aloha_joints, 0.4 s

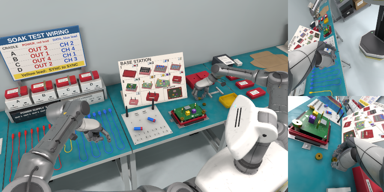R joints 59 77 -66 82 122 -53 -54, 657 -455 16, 0 0 -100, 52 86 0, 14, tips 16 35 134, 25 66 135, 6 65 135, -11 47 60. L joints 113 91 -102 117 134 -64 -49, 512 321 231, 0 14 -99, -6 99 14, 0, tips 27 -85 102, 31 -119 131, 6 -44 70, -11 -41 63. Torso joints 625. Base. Camera -113 455 998, 65 -40 -65, -54 -84 -1
[1.974, 1.591, -1.779, 2.051, 2.332, -1.110, -0.854, 0.00, 0.027, -0.085, 0.102, 0.031, -0.119, 0.131, 0.006, -0.044, 0.070, -0.011, -0.041, 0.063, 1.023, 1.340, -1.155, 1.436, 2.121, -0.921, -0.947, 0.14, 0.016, 0.035, 0.134, 0.025, 0.066, 0.135, 0.006, 0.065, 0.135, -0.011, 0.047, 0.060, 0.625, 0.000, 0.000, 0.000]

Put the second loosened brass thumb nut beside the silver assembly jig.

[1.975, 1.592, -1.778, 2.052, 2.331, -1.110, -0.853, 0.00, 0.027, -0.085, 0.103, 0.031, -0.119, 0.131, 0.006, -0.043, 0.070, -0.010, -0.040, 0.064, 1.033, 1.353, -1.148, 1.446, 2.122, -0.932, -0.936, 0.17, 0.016, 0.033, 0.135, 0.026, 0.068, 0.135, 0.006, 0.067, 0.135, -0.011, 0.047, 0.060, 0.625, 0.000, 0.000, 0.000]
